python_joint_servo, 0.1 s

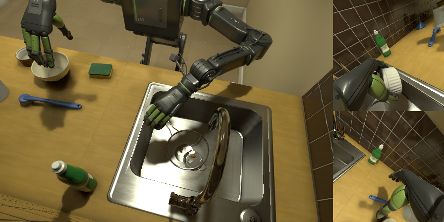R joints 123 28 -85 75 -94 93 -133, 552 -136 285, 0 0 -100, 100 0 0, 96, tips 15 -12 123, 21 106 124, 4 106 125, -13 107 122, -28 104 102. L joints 89 55 -82 98 88 -41 19, 575 157 74, 15 -35 -92, -84 44 -30, 78, tips 15 -1 125, 21 -93 126, 4 -95 126, -13 -95 122, -27 -92 108. Torso joints 335. Camera 913 259 689, -50 -10 -86, -24 97 3
right.servo_j([2.151, 0.493, -1.479, 1.317, -1.643, 1.616, -2.322])
right.gripper.move(0.096)
right.move_thumb(0.015, -0.012, 0.123)
right.move_index(0.021, 0.106, 0.124)
right.move_middle(0.004, 0.106, 0.125)
right.move_ring(-0.013, 0.107, 0.122)
right.move_little(-0.028, 0.104, 0.102)
left.servo_j([1.561, 0.962, -1.437, 1.716, 1.538, -0.712, 0.334])
left.gripper.move(0.078)
left.move_thumb(0.015, -0.001, 0.125)
left.move_index(0.021, -0.093, 0.126)
left.move_middle(0.004, -0.095, 0.126)
left.move_ring(-0.013, -0.095, 0.122)
left.move_little(-0.027, -0.092, 0.108)
torso.move(0.335)

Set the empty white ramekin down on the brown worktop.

left.servo_j([1.612, 0.901, -1.472, 1.790, 1.347, -0.773, 0.433])
left.gripper.move(0.063)
left.move_thumb(0.016, -0.047, 0.117)
left.move_index(0.020, -0.068, 0.125)
left.move_middle(0.005, -0.082, 0.125)
left.move_ring(-0.012, -0.087, 0.122)
